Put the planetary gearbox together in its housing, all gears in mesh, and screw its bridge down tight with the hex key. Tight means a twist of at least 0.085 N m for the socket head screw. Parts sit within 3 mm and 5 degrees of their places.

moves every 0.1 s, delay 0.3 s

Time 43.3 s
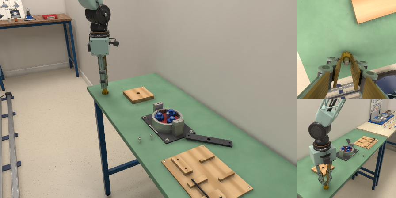C528 R443628531500600500507500400024e401446478

hold
R500500500
hold
hold
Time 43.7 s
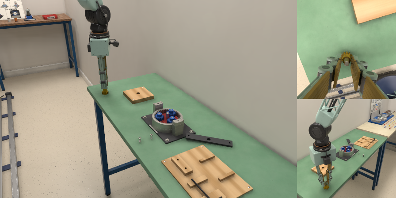C528 R443628531500600500508500400021e401447478

hold
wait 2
R504491497500501500500
R509482492500503500500
R519477481500506500500
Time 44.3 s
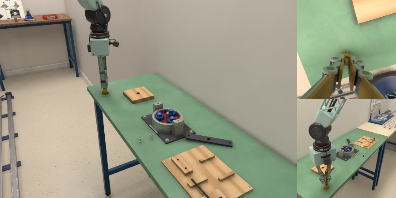C528 R443628531500600500508500400010e401447478

R528479472500509500500
R535483466500511500500
R537484465500510500500
R538487464499509500500
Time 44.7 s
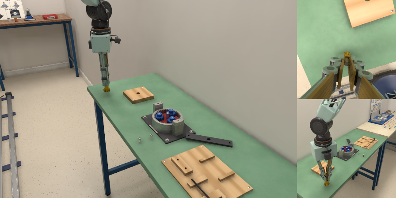C528 R447622527500600500503500400010e401443473

R538489463498509500500
R538490463498509499500
R538490464499509499500
R538491464499509498500
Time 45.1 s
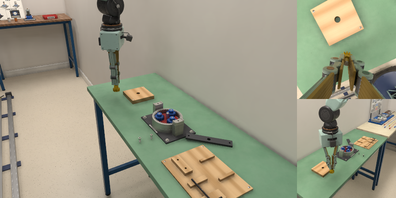C528 R463615512499600502489501401010e408439461

R538492464499509499500
R538493464498508499500
R539493463498508499500
R538495463499509499500
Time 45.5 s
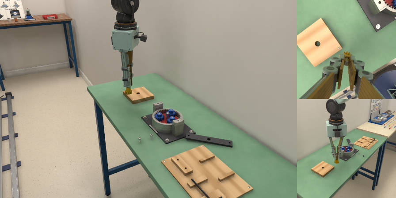C528 R479611497499600501475501403010e416438450

R538496463499509499500
R538498463499509499500
R539499464499509498500
R538502464499510498500
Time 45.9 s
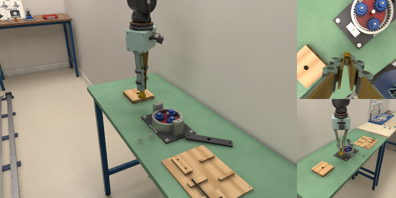C528 R495608481499600501463501407010e424439440

R535504466499510499500
R527509474499508499500
R517512484499505499500
R508508493
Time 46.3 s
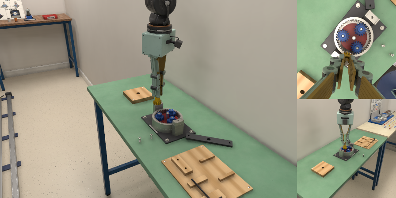C528 R511608466499600501450500413010e432443431

R502503499499501498500
R499500501
hold
hold
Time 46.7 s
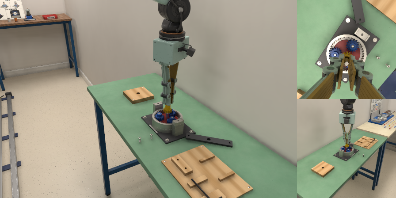C528 R520611458499600501443500418010e439447427

R499501500500499500500
R499503500500498500500
R499504501500498500500
R500505501
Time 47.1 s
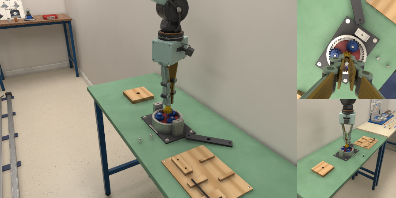C528 R520611458500600500443500418010e438447427

R500505500
R500506500
R500505500
R500505500
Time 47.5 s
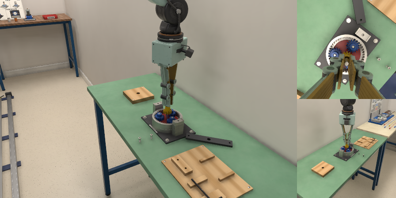C528 R520613458500600500445500417010e439447428

R500505500
R500505500
R500505500
R500505500
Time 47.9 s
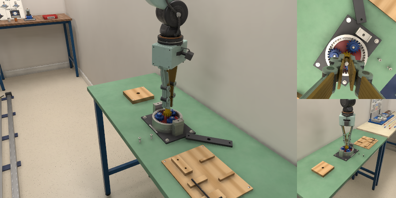C528 R520615458500600500445500417010e440449428

R500505500
R500505500
R500505500
R500506500
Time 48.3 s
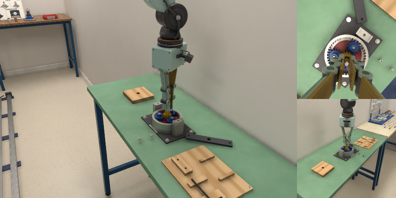C528 R520618458500600500445500417010e441450428

hold
hold
R500500500500500499500
hold
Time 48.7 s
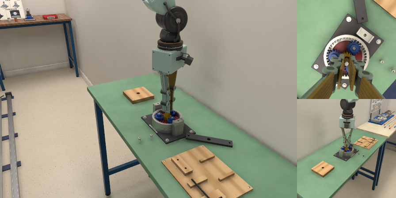C528 R520620458500600500445500417010e442451429

hold
hold
R500500500500500500514
R500500500500500500510
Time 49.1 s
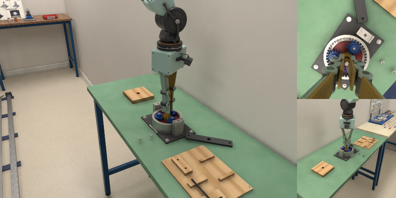C528 R520620458501600500445501417010e442451429

hold
hold
hold
hold
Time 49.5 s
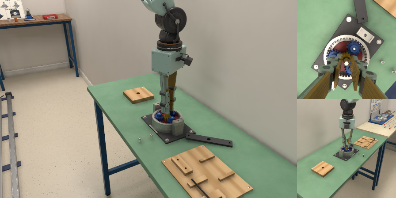C528 R520620458501600500445501417025e441451429

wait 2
R500491500
R502482498500499500504
R512478492500497500500
R524482484500494501506
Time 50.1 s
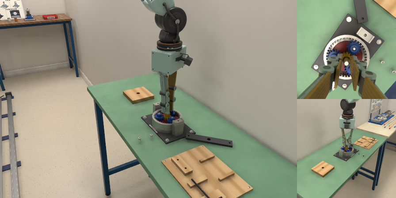C528 R520620458501600500445501417020e442451429

R534491478500493501500
R539500474500493500505
R541508473500492500500
R541512473500492500505
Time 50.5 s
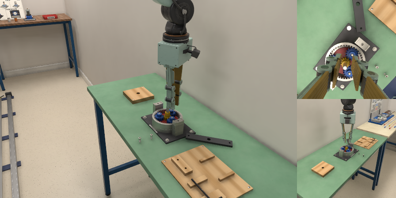C528 R526612454501600500450500413026e441449426

R540513474500493499500
R539515474500493498505
R536518475499493498500
R533520478499493498500
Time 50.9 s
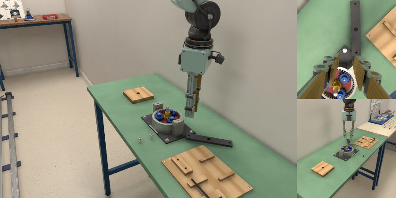C528 R543615443499600501460500408037e451458419

R524519485499494498500
R515516490500496498500
R506509496
hold
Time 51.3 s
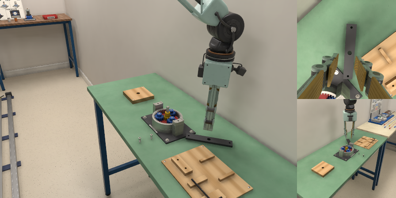C528 R558622433498600500470500405042e462470414

hold
R500500500
R500502500
R500508499500499500500
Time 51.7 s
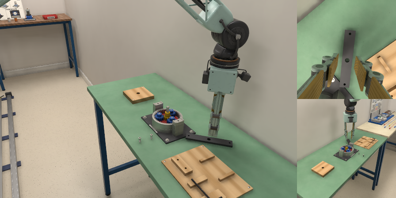C528 R560625431499600501472500404042e465475413

R500515499500498500500
R499521499500498500500
R499522499500498500500
R500518499
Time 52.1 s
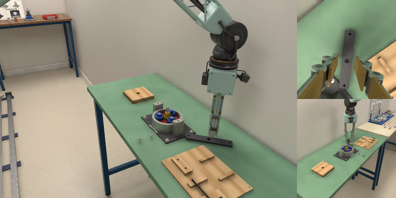C528 R560627431500600500473500404042e465475413

R500513499
R499506500500500499500
hold
R500500500
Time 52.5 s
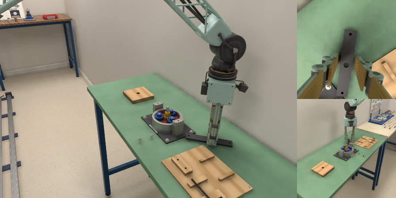C528 R560636431499600500475500403042e467480413

R500500500500500500460
R500500500500500500460
R500500500500500500460
R500500500500500500463
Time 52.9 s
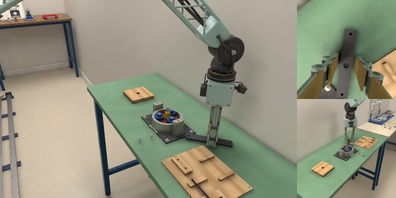C528 R560637431500600500475500403042e468480413

hold
hold
hold
hold
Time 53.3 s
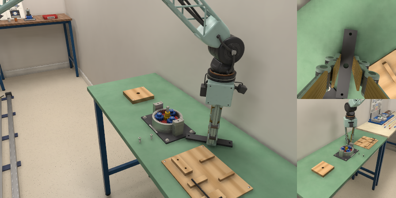C528 R560637431500600500475500403029e468480413

R500489500500501500500
R499476501500503500500
R497459502500506500500
R496451503500510500500
R490447506500513501500
R485448510500515502500
